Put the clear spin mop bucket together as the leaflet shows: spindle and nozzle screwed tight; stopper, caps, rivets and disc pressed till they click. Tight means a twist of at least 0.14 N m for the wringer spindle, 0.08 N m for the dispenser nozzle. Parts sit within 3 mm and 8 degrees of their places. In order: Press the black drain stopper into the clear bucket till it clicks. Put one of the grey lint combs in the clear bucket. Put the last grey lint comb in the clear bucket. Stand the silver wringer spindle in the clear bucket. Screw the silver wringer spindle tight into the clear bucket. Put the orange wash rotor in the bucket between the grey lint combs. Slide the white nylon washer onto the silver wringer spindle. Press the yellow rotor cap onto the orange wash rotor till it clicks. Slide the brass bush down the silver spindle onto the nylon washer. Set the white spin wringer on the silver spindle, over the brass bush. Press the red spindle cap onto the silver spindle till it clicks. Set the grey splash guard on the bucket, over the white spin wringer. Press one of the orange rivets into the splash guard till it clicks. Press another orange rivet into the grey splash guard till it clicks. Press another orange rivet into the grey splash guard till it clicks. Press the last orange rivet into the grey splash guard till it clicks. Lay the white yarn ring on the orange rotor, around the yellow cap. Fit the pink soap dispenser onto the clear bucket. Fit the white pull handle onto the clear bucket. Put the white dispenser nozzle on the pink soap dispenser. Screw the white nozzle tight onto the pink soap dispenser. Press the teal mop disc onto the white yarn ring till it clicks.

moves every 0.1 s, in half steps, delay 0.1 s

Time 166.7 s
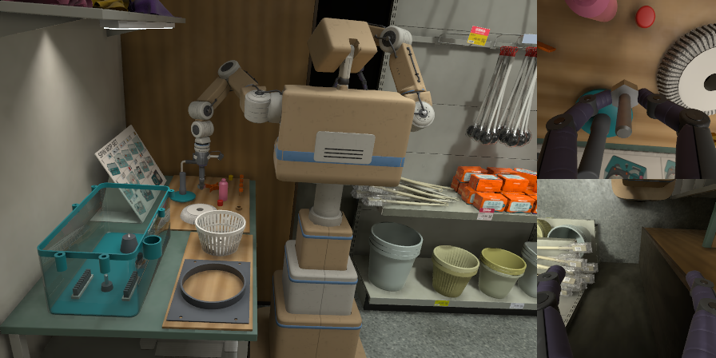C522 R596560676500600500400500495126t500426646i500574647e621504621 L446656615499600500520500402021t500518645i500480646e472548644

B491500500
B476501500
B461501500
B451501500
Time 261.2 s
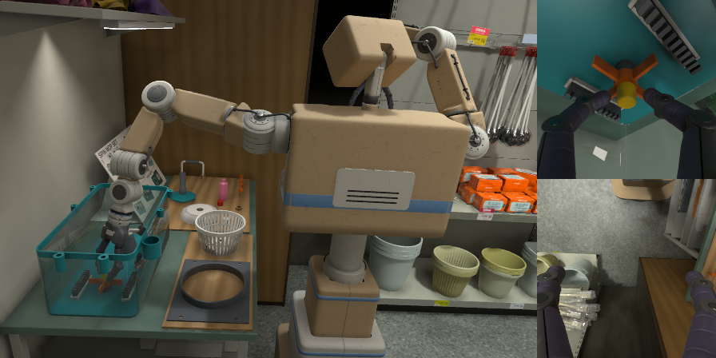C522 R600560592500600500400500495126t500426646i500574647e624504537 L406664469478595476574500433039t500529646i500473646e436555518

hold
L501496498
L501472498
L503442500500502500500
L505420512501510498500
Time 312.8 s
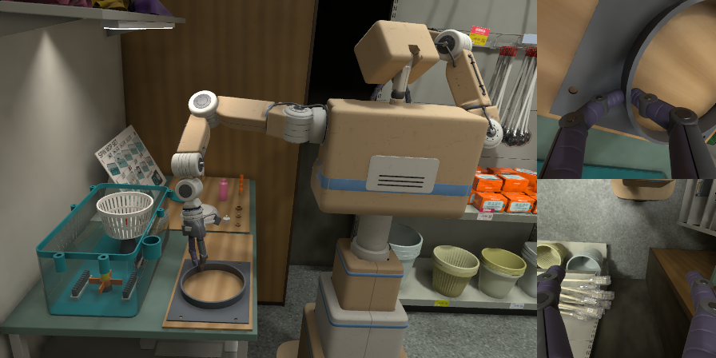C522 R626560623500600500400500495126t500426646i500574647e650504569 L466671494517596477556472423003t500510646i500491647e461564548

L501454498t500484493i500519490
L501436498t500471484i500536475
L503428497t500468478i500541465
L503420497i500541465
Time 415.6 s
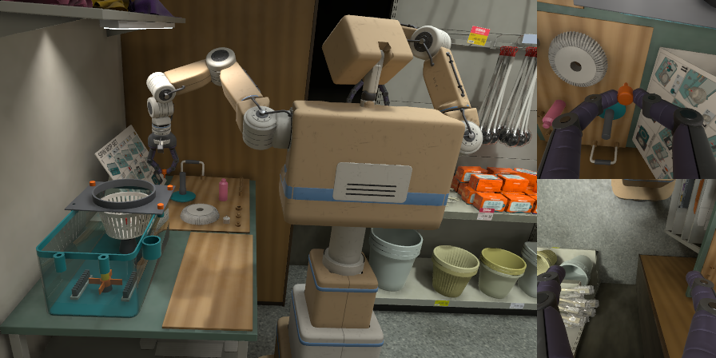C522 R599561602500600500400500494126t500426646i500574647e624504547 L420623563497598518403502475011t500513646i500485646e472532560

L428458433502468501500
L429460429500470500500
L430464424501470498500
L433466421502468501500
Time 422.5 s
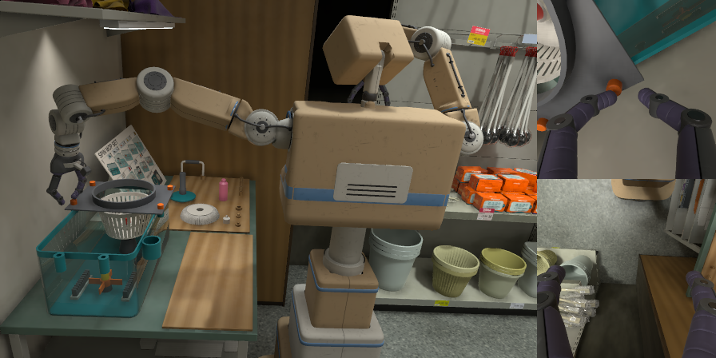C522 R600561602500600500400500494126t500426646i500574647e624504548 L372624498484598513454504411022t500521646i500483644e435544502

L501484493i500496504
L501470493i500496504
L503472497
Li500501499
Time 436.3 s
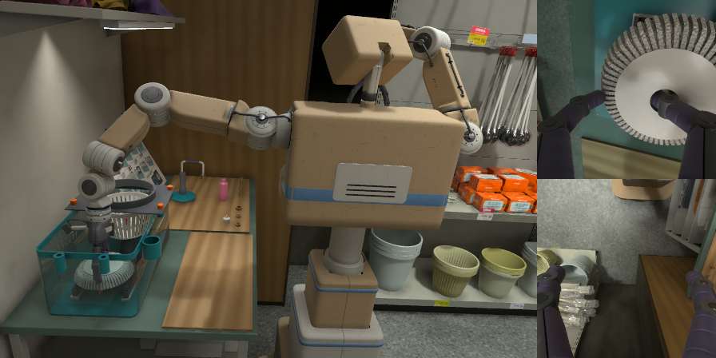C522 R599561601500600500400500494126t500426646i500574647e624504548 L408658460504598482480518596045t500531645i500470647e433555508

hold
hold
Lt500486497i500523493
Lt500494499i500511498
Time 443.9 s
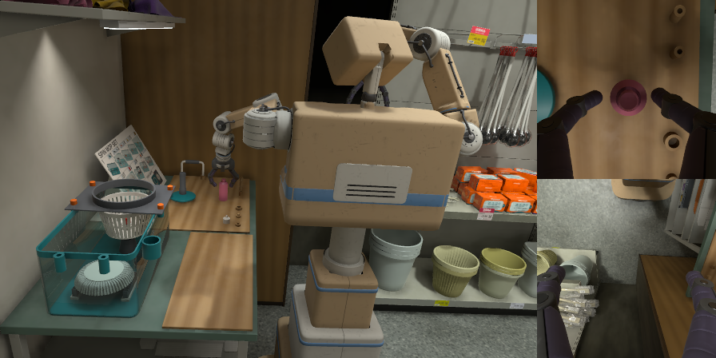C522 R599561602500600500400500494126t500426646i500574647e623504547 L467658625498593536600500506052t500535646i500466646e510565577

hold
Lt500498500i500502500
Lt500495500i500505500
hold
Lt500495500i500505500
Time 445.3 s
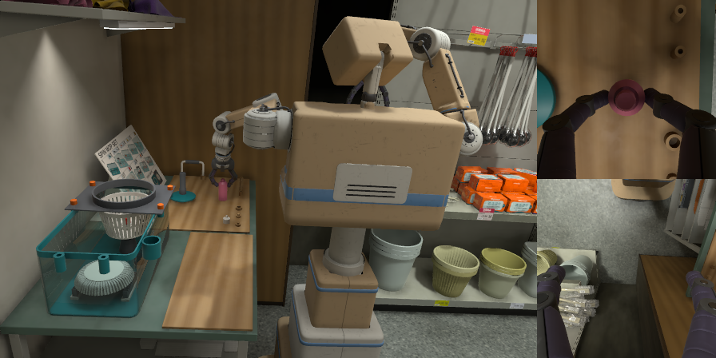C522 R599561602500600500400500494126t500426646i500574647e623504547 L467659625498593536600500506032t500525646i500477646e510566577

Lt500478492i500530487e489488501
Le482470500
Le470460499
Le466458498
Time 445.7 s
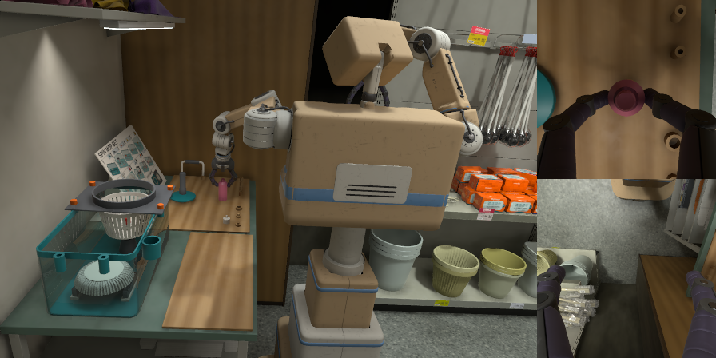C522 R599561602500600500400500494126t500426646i500574647e624504547 L467659625498593536600500506031t500524645i500477646e508563577

Le464464496
Le461464494
Le461472494
L504476495500494500500
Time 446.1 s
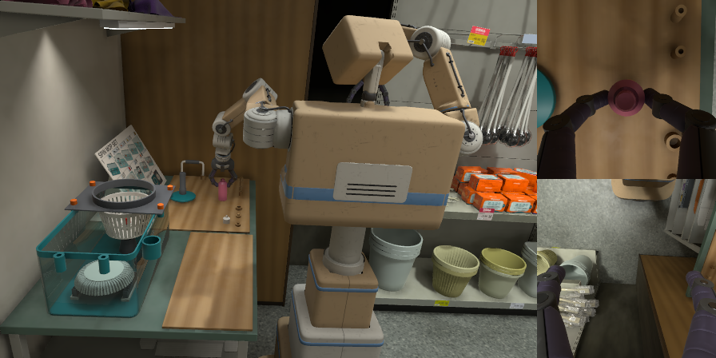C522 R599561602500600500400500494126t500426646i500574647e624504547 L467659625498593536600500506030t500524645i500477646e501554576

L504448493499482502500e528466494
L502424478499464502500e560454490
L497410459500446500500e580454485
L494414438502436501500e580452478
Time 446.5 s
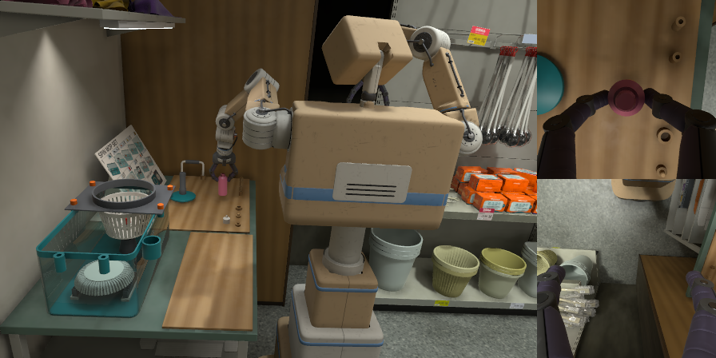C522 R599561602500600500400500494126t500426646i500574647e624504547 L467650623493593535598500520030t500524645i500477646e505545574

L489426421502432501500e563446471
L486438410500430500500e535434464
L485450405498432499500e512428460
L486458400497432500500e496428458
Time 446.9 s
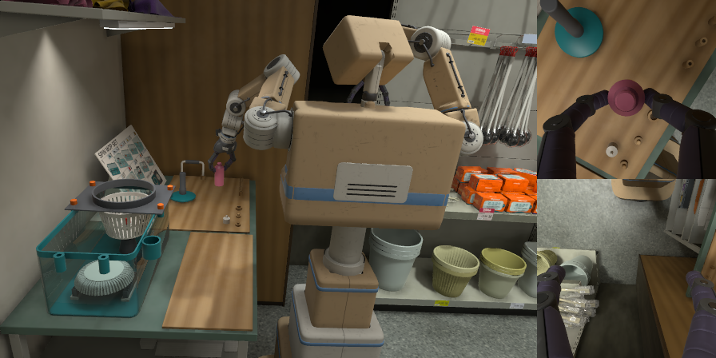C522 R599561601500600500400500494126t500426646i500574647e624504547 L465634608477593529578500563030t500524645i500477646e518532568

L484464396497430500500e498440462
L484468396499432502500e504458467
L484472396500432500500e504468473
L485472395498432499500e502474476
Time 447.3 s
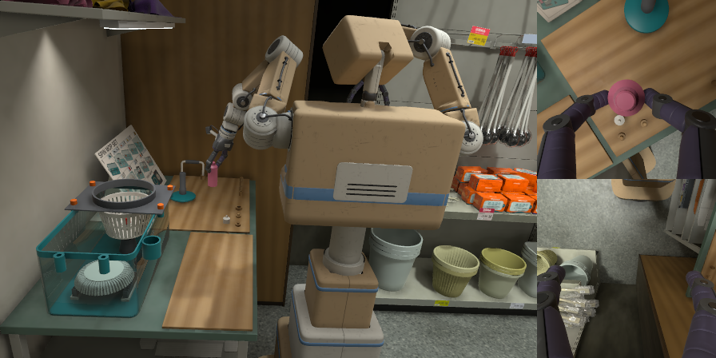C522 R599561601500600500400500494126t500426646i500574647e624504547 L461627587466593515539499592030t500524645i500477646e519519559

L484472396497432500500e499478479
L481474397499432502500
L483474395500430500500
L483472395498430499500
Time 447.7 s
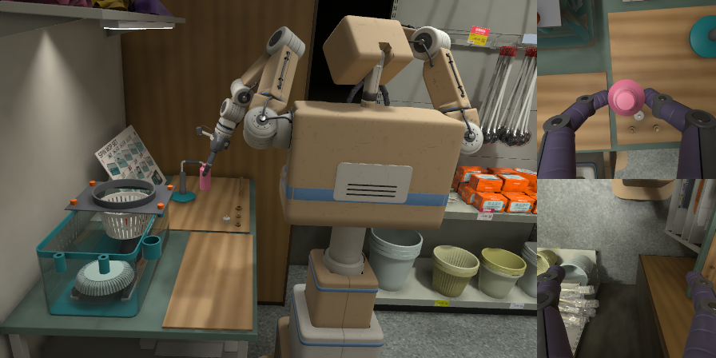C522 R599561601500600500400500494126t500426646i500574647e624504547 L458622565463593497491499600030t500524645i500477646e519513554

L481472394497430500500e470478483
L481474397499432502500e463478482
L481474397500432500500e457478480
L481472397498434499500e452480479
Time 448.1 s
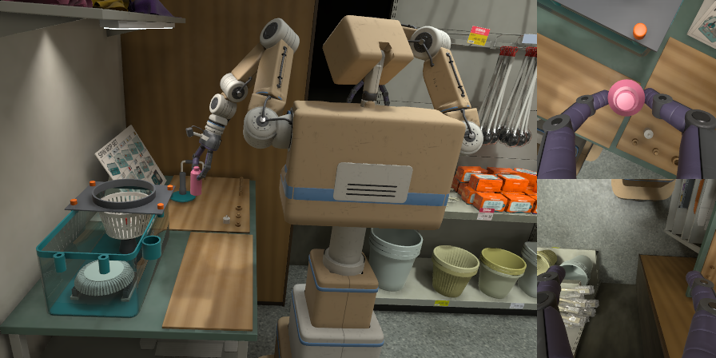C522 R599561601500600500400500494126t500426646i500574647e624504547 L454617542469593480443499582030t500524645i500477646e513508549

L480472395497432500500e448482475
L478472394499432502500
L480472393499432502500
L480472395500432500500e445496486
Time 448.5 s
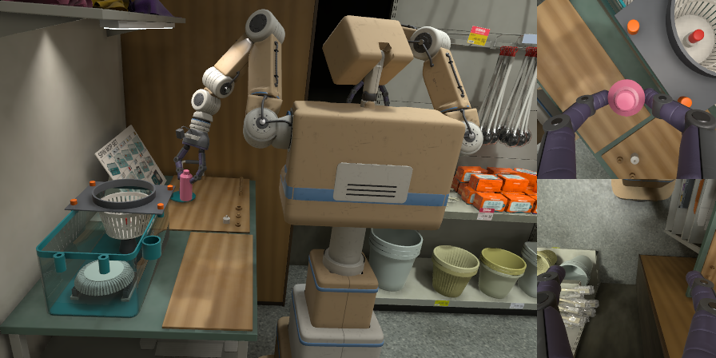C522 R599561601500600500400500494126t500426646i500574647e624504547 L451612523481593469414499551030t500524645i500477646e502503543

L480472395497432500500e439500483
L480472393497432500500e433504481
L481474391499432502500e426510480
L480478393499434502500e421516479
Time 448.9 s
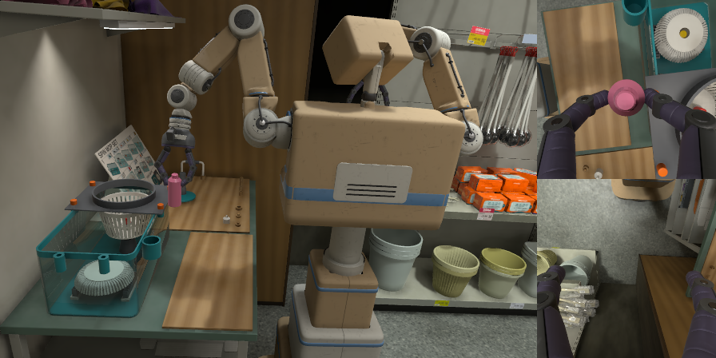C522 R599561602500600500400500494126t500426646i500574647e624504547 L446606498501593464400500497030t500524645i500477646e488502537

L479480390499432502500e412522472
L481488394497434500500e411528458
L482498392497434500500e405534445
L486516413500446500500e411544450
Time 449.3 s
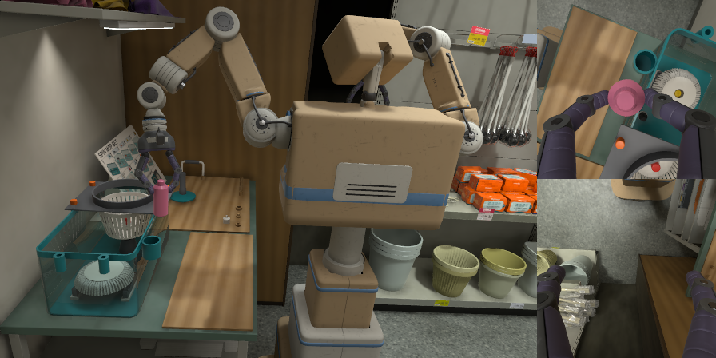C522 R599561601500600500400500494126t500426646i500574647e624504547 L443603479515594468410500456030t500524645i500477646e471506529

L492534444499462502500e426548470
L498534475499478502500e453538488
hold
L504500498
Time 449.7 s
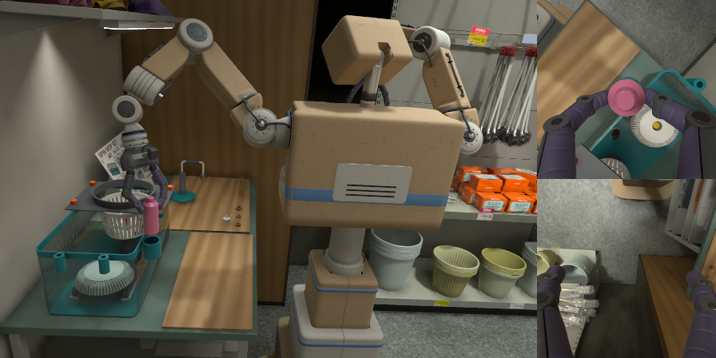C522 R599561601500600500400500494126t500426646i500574647e624504548 L440609463527593476433500426030t500524645i500477646e455514521

hold
hold
hold
hold
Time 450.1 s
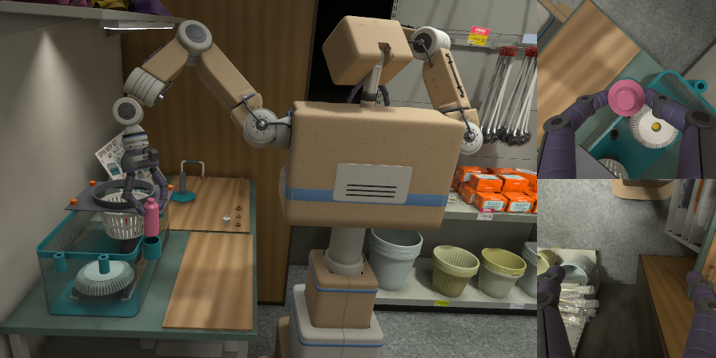C522 R599561601500600500400500494126t500426646i500574647e624504547 L440610463526593476433499426030t500524645i500477646e455515521

L501498498
hold
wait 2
L503500497
L501506496501500498500
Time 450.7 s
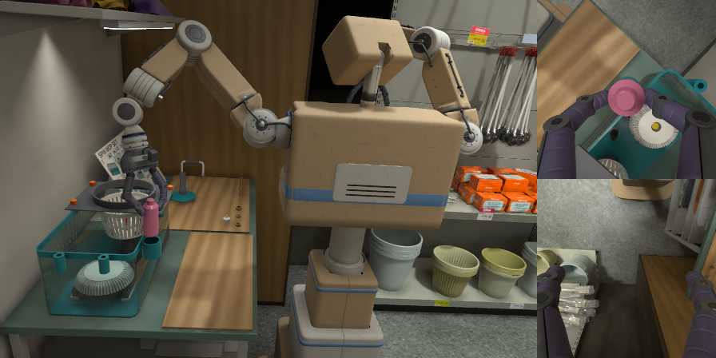C522 R599561601500600500400500494126t500426646i500574647e624504547 L440610463526593475433499426030t500524645i500477646e455515521

L500508497503500497500
L501508498
L501508498501500498500e487514500
L503508497501500498500e486516501
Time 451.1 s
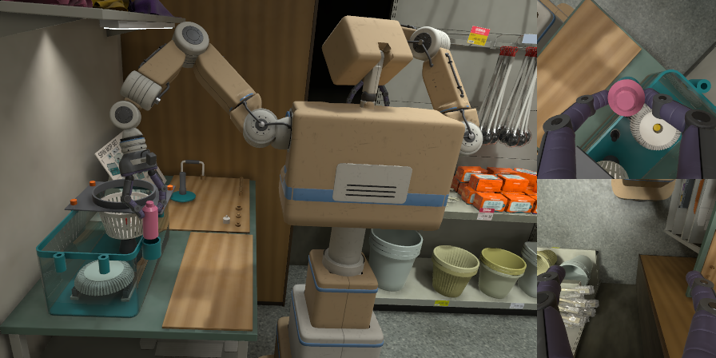C522 R599561601500600500400500494126t500426646i500574647e624504547 L440612463527593476433501426030t500524645i500477646e453516520

L503508497e489512501
L503510497e490510500
L501508498e492510501
L501508498e492510501
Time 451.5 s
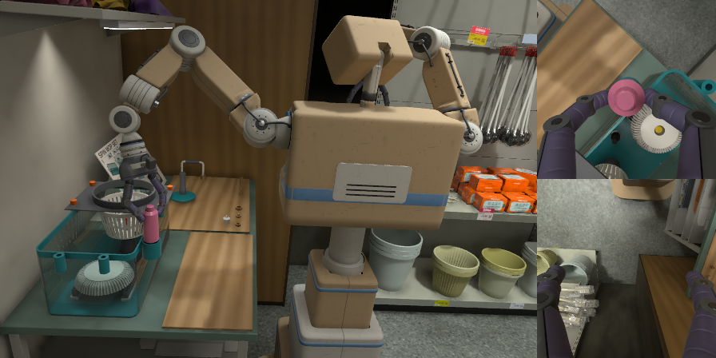C522 R599561602500600500400500494126t500426646i500574647e624504548 L440614463528593477433502426030t500524645i500477646e451518520

L504508498
L504508498
L501508498
L501508498
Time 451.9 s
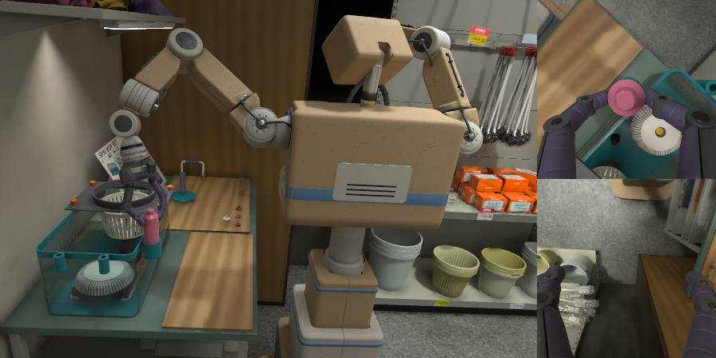C522 R599561601500600500400500494126t500426646i500574647e624504548 L440617463528593477433502426030t500524645i500477646e449520520

L503508497
L503508497
L503510497
L501510498
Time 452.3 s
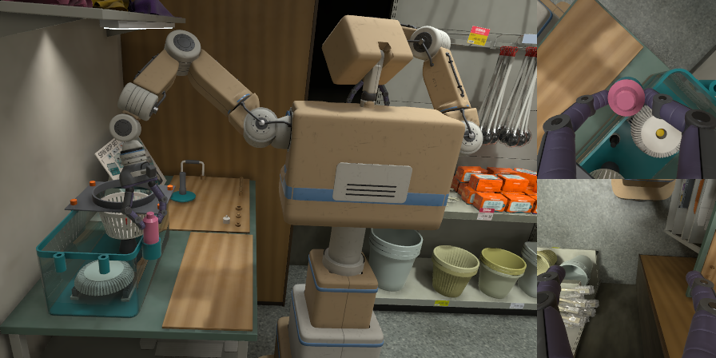C522 R599561601500600500400500494126t500426646i500574647e624504548 L440619463528593477433502426030t500524645i500477646e448521520

L503508500
L503508500
L503508497
L503508497
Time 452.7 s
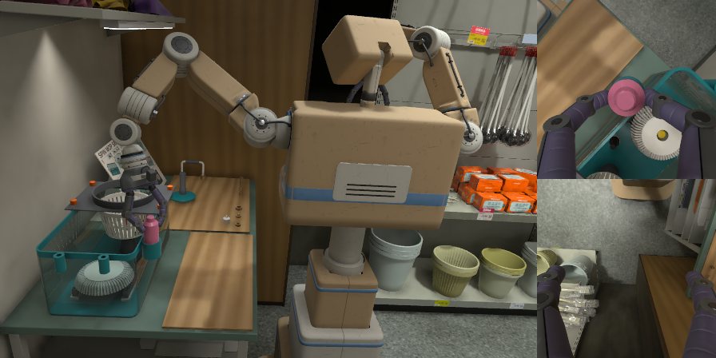C522 R599561601500600500400500494126t500426646i500574647e624504548 L440622463528593477433502426030t500524645i500477646e447523519

L501508498
L503508500
L501506498
hold
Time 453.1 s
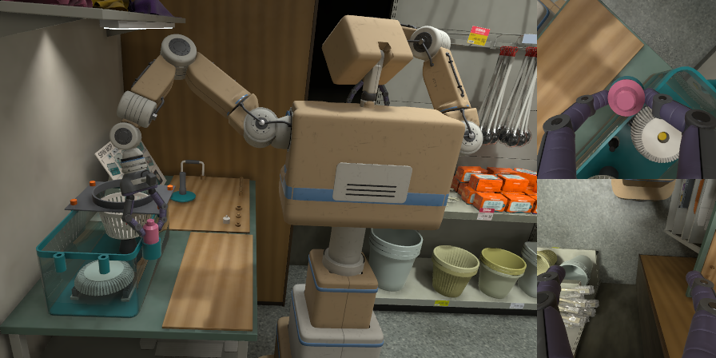C522 R599561601500600500400500494126t500426646i500574647e624504548 L440624463528593477433502426030t500524645i500477646e446524519

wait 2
L503500497t500484494i500523491
Lt500494498i500508498
Lt500501500i500499500
Lt500503500i500497500
Lt500505500i500496500
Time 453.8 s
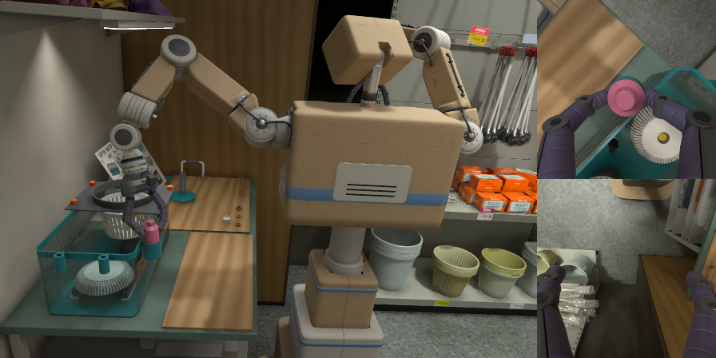C522 R599561601500600500400500494126t500426646i500574647e624504548 L440625463528593477433502426033t500525645i500475646e446524519

Lt500507500i500494500
hold
hold
L503492500
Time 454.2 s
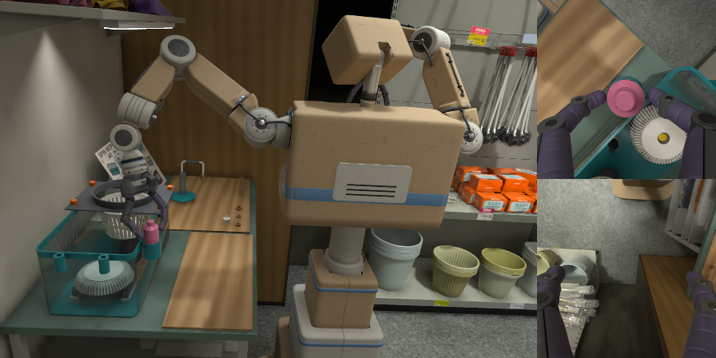C522 R599561601500600500400500494126t500426646i500574647e624504548 L440625463528593477433502426045t500532645i500470646e446524519

L501464498
L502436501t500500501
L502436520500510503500
L501450543501520506500
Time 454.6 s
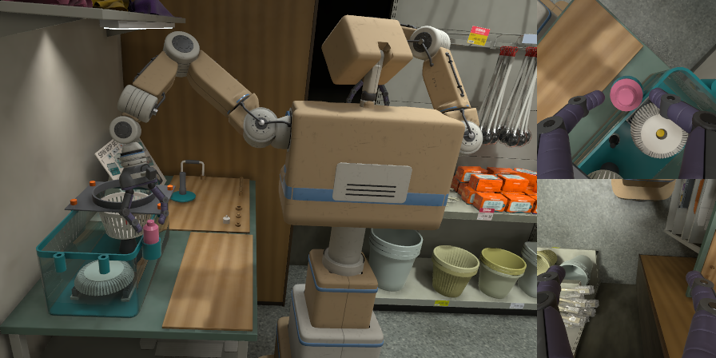C522 R599561601500600500400500494126t500426646i500574647e624504548 L440618463528593477433502426048t500533646i500469646e449521520

L499470564501528506500
L498488578501534506500
L498498581501536508500
L499498580502536510500
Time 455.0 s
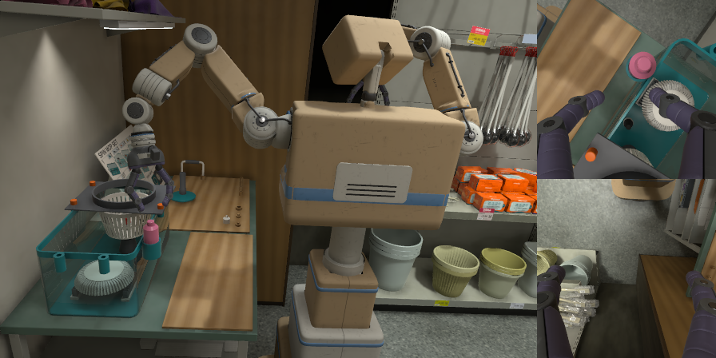C522 R599561602500600500400500494126t500426646i500574647e624504548 L439612476519594472420498440048t500533646i500469646e459516534

L499496580504536508500e563492552
L499496580504536508500e564492545
L499496574505534507500
L498496563503528505500
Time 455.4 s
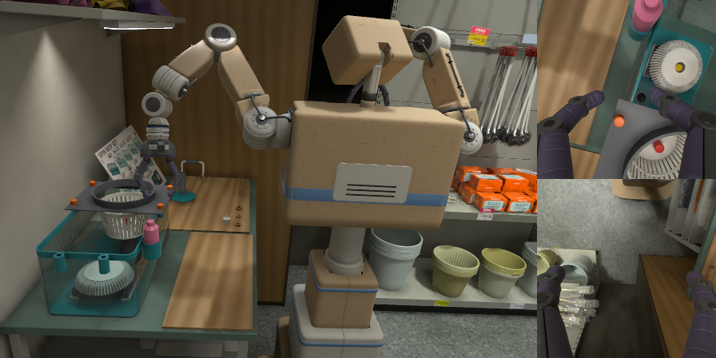C522 R599561601500600500400500494126t500426646i500574647e624504547 L438612493505595470407493464048t500533646i500469646e472515546

L501498537502516504500
L501498511502506501500
L501498498503502500500
hold
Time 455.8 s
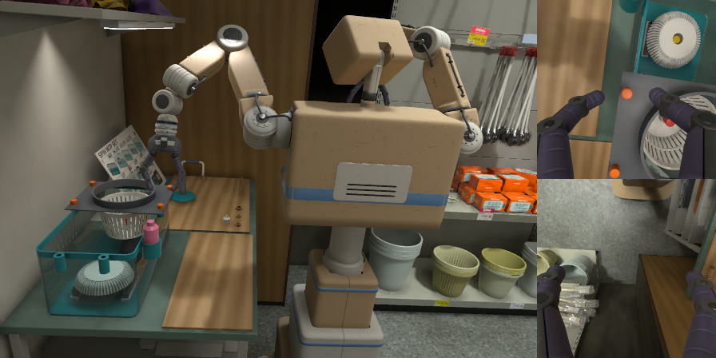C522 R599561602500600500400500494126t500426646i500574647e624504547 L437612502498596470403491477048t500533646i500469646e479515551

hold
hold
hold
hold
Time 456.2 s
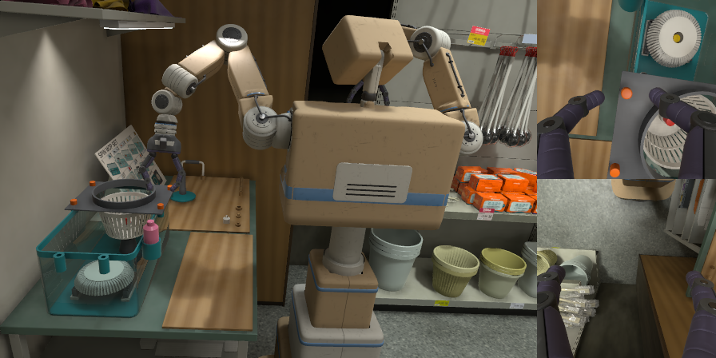C522 R599561601500600500400500494126t500426646i500574647e624504547 L437612502498596471403491477048t500533646i500469646e479515551

L503496497
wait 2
L503496500
hold
B502500500
B506500500
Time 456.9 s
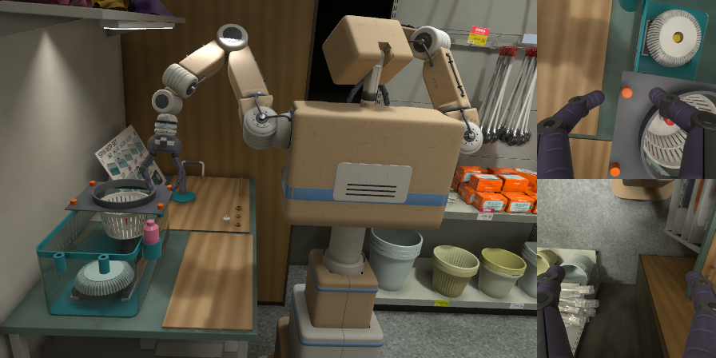C522 R599561601500600500400500494126t500426646i500574647e624504547 L437612503498596471403491477048t500533646i500469646e479515551

B513500500
B521500500
B528500500
B533500500
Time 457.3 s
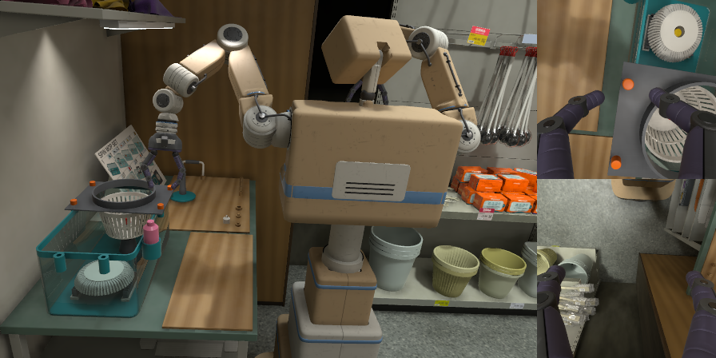C522 R599561606500600500400500494126t500426646i500574647e623504553 L437612507498596472403491477048t500533646i500469646e479515556

B538500500
B542499500
B545499500
B545500500
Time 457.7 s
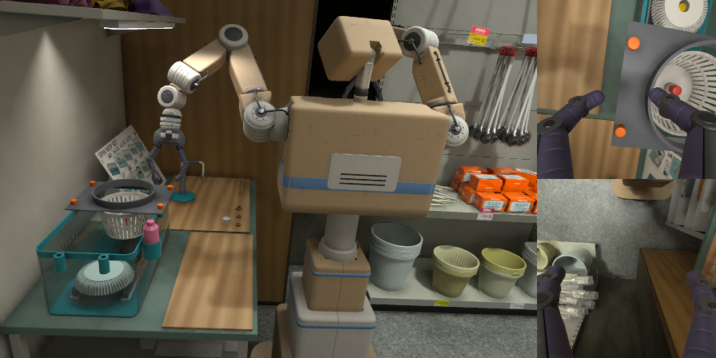C522 R598561622500600500400500494126t500426646i500574647e623504569 L436612523498596471403491477048t500533646i500469646e478515572

B545500501
B544500501
B543500500
B539500500
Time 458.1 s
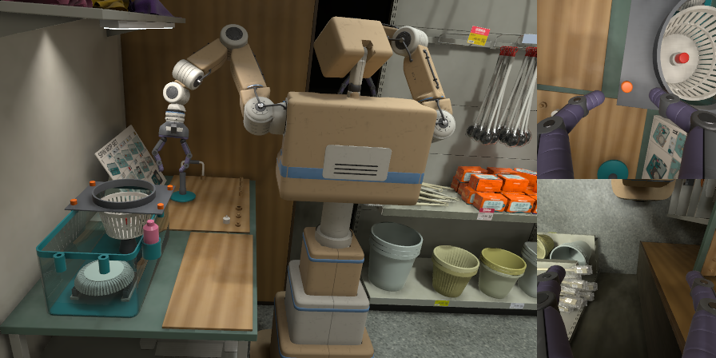C522 R596561641500600500400500494126t500426646i500574647e621504587 L435612542498596471403491477048t500533646i500469646e477515590

B533500500
B529500500
B522499500
B514499500
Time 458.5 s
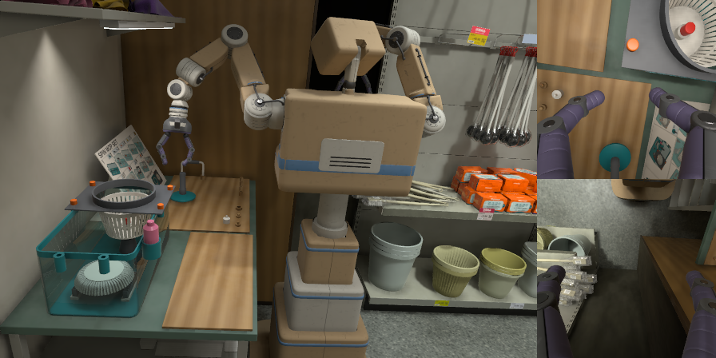C522 R596561655500600500400500494126t500426646i500574647e621504602 L434612555498596471403491477048t500533646i500469646e476515605

hold
hold
hold
hold
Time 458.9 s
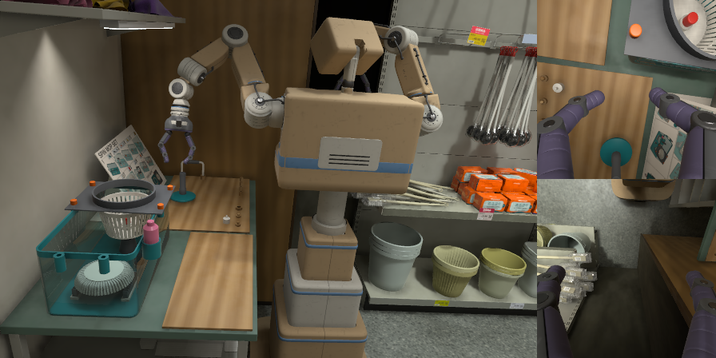C522 R596561660500600500400500494126t500426646i500574647e621504605 L434612560498596471403491477048t500533646i500469646e476515608

hold
hold
hold
hold
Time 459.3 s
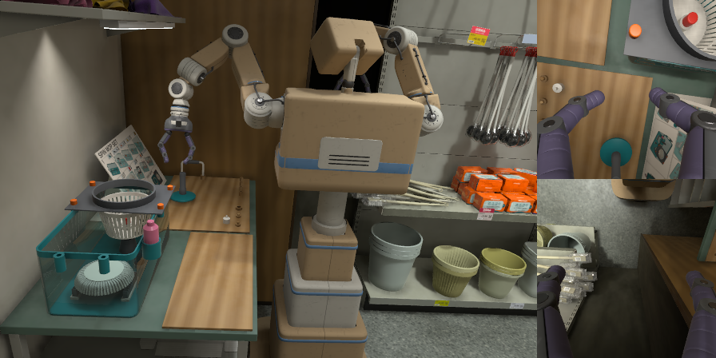C522 R596561660500600500400500494126t500426646i500574647e621504606 L434612560498596471403491477048t500533646i500469646e476515609

L501498521502510501500t500496500i500503501
L501502550503522505500t500494500i500504501
L500512575504534508500i500504500
L499520590506540508500t500495500i500505500
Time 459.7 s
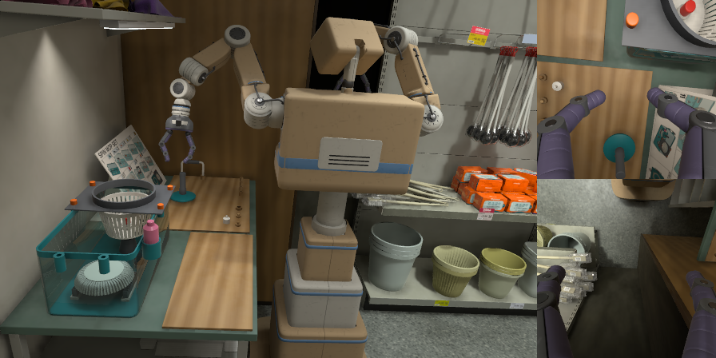C522 R596561659500600500400500494126t500426646i500574647e621504605 L433612565495596472402490484042t500529646i500470647e479515611

L498524597506544508500t500494498i500508498
L498524597509546508500t500498500i500503500e541518526
L498524597509546508500e535516521
L497524598511546506500e528518520
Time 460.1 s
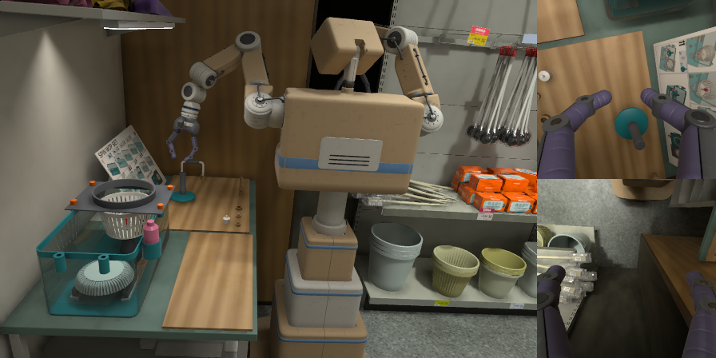C522 R596561660500600500400500494126t500426646i500574647e621504605 L432618586482596480402484515030t500523645i500477646e489520618

L497524598511544506500e520522519
L497526598512544505500
L497524598512546505500
L495524597512546505500
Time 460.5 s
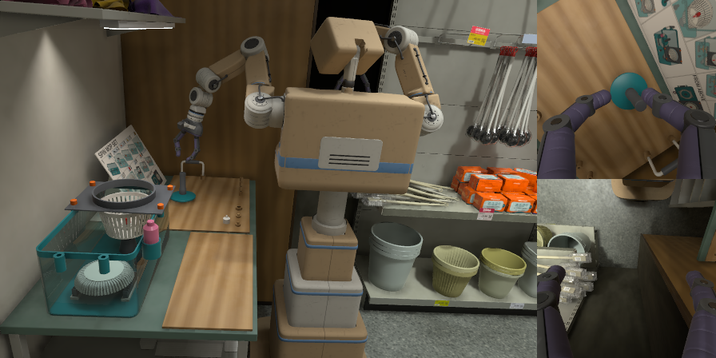C522 R596561659500600500400500494126t500426646i500574647e621504605 L430624608474596494413479544032t500524646i500476647e494524622

L495524597513546503500
L494524599514546501500
L494524599514546501500e475524508
L492524597513546500500
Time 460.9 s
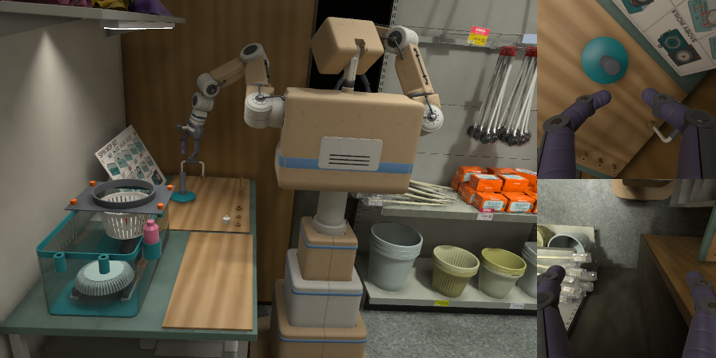C522 R596561659500600500400500494126t500426646i500574647e621504605 L429630629473596510432473569032t500524646i500476647e493530626

L492524597513546500500
L492522597513544500500
L492522597513544497500
L491524599513546497500
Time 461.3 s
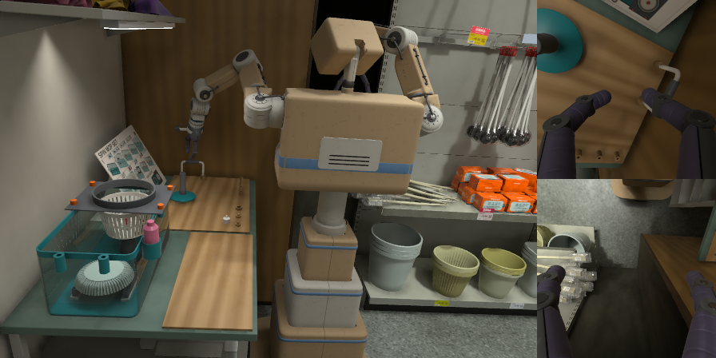C522 R596561659500600500400500494126t500426646i500574647e621504605 L427636651479594526458467585032t500524646i500476647e486537627

L491522596513546497500
L492522589511542496500
L493524572508534496500
L493524546507522498500
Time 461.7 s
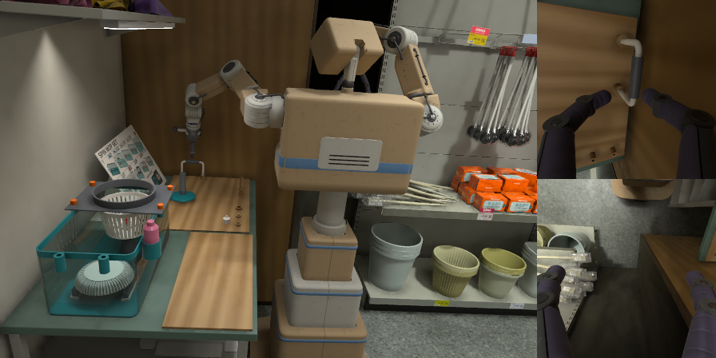C522 R596561660500600500400500494126t500426646i500574647e621504605 L426642673493593537486462592032t500524646i500476647e474547627

L496514520506510499500
L497502503
hold
hold
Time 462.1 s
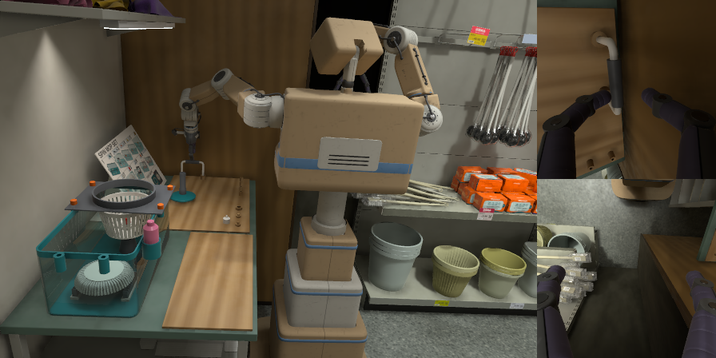C522 R596561659500600500400500494126t500426646i500574647e621504605 L425646679498592540494460591032t500524646i500476647e468554625

R503500497 L499510494502502501500
L498526496e497536503
L500532497e496544505
L503530497
